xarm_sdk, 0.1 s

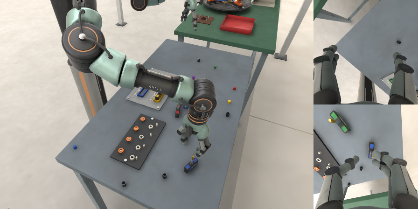R 361 -595 927, 0 1 -100, 68 -73 -1, 30, tips 0 -24 146, 12 23 146, -12 23 146. L 509 257 994, 0 0 -100, 31 -95 0, 126, tips 0 75 145, 12 -74 147, -12 -74 147. Base. Camera 215 -973 1512, 5 71 -70, 100 -8 0
right.set_servo_cartesian([360.5, -594.9, 926.8, -179.7, -0.1, 43.2])
right.set_gripper_position(200)
right.move_thumb(0.0, -24.2, 145.6)
right.move_index(11.5, 22.6, 146.4)
right.move_middle(-11.5, 22.6, 146.5)
left.set_servo_cartesian([509.0, 257.3, 994.4, 180.0, -0.2, 18.3])
left.set_gripper_position(850)
left.move_thumb(0.0, 75.1, 145.4)
left.move_index(11.5, -74.1, 146.5)
left.move_middle(-11.5, -74.1, 146.5)
base.move(0.0, 0.0, 0.0)

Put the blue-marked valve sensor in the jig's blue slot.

right.set_servo_cartesian([365.0, -615.4, 926.0, -179.8, 0.1, 38.4])
right.set_gripper_position(199)
right.move_thumb(0.0, -24.3, 145.6)
right.move_index(11.5, 22.7, 146.3)
right.move_middle(-11.5, 22.6, 146.4)
left.set_servo_cartesian([509.0, 257.3, 994.3, 180.0, -0.2, 18.3])
base.move(-0.1, 0.0, 0.0)
